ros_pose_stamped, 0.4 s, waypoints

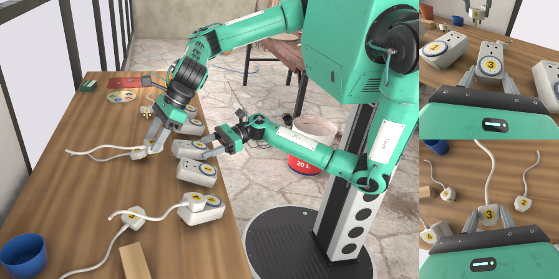R 643 104 126, 49 15 -86, 27 -96 -1, 49. L 490 1 27, 95 24 -22, 25 -97 1, 59. Base. Camera 633 829 572, -17 -84 -52, -98 17 5
right_pose: {position: {x: 0.6431, y: 0.1039, z: 0.1263}, orientation: {x: -0.955, y: -0.132, z: -0.262, w: 0.041}}
right_gripper: {position: 0.0489}
left_pose: {position: {x: 0.4901, y: 0.0010, z: 0.0269}, orientation: {x: -0.775, y: -0.102, z: -0.619, w: 0.072}}
left_gripper: {position: 0.0594}
base: {forward: 0.0000, left: 0.0000, turn_left: 0.000}

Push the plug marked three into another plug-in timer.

right_pose: {position: {x: 0.5685, y: 0.0516, z: 0.1374}, orientation: {x: -0.920, y: -0.189, z: -0.336, w: 0.072}}
right_gripper: {position: 0.0389}
left_pose: {position: {x: 0.4877, y: 0.0088, z: 0.0271}, orientation: {x: -0.764, y: -0.168, z: -0.610, w: 0.126}}
left_gripper: {position: 0.0494}
